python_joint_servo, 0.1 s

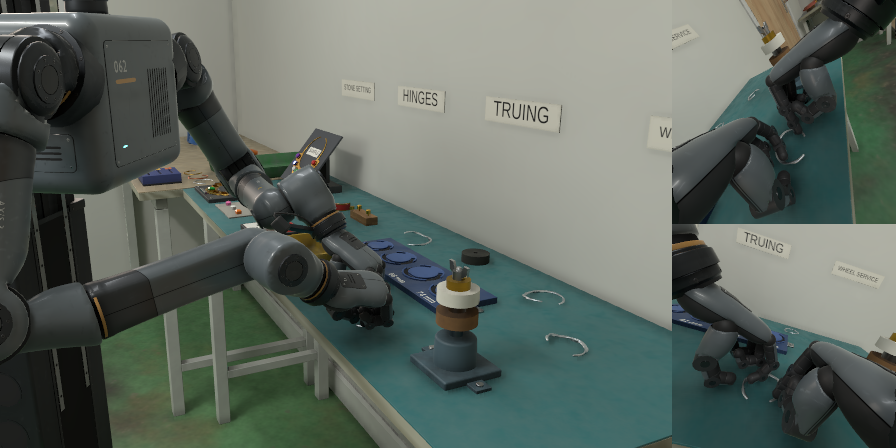R joints -2 28 -37 119 21 -43 27, 473 -22 11, 6 44 -89, 90 37 24, 0, tips 23 44 81, 23 45 123, 6 44 75, -13 40 67. L joints 12 38 -55 122 3 -67 53, 447 42 -1, 0 -5 -100, -95 31 -1, 5, tips 17 -32 107, 25 -62 110, 6 -44 75, -13 -40 67. Torso joints 651. Camera 583 -932 433, -16 95 -27, 99 17 -1
right.servo_j([-0.041, 0.491, -0.651, 2.074, 0.368, -0.753, 0.468])
right.gripper.move(0.000)
right.move_thumb(0.023, 0.044, 0.081)
right.move_index(0.023, 0.045, 0.123)
right.move_middle(0.006, 0.044, 0.075)
right.move_ring(-0.013, 0.040, 0.067)
left.servo_j([0.208, 0.664, -0.966, 2.128, 0.061, -1.178, 0.918])
left.gripper.move(0.005)
left.move_thumb(0.017, -0.032, 0.107)
left.move_index(0.025, -0.062, 0.110)
left.move_middle(0.006, -0.044, 0.075)
left.move_ring(-0.013, -0.040, 0.067)
torso.move(0.651)

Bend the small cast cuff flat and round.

right.servo_j([-0.038, 0.483, -0.659, 2.037, 0.360, -0.752, 0.462])
right.move_thumb(0.024, 0.044, 0.080)
right.move_index(0.024, 0.052, 0.125)
right.move_ring(-0.013, 0.041, 0.066)
left.servo_j([0.189, 0.692, -0.951, 2.139, 0.074, -1.171, 0.912])
left.gripper.move(0.000)
left.move_thumb(0.017, -0.031, 0.108)
left.move_index(0.024, -0.050, 0.104)
torso.move(0.650)
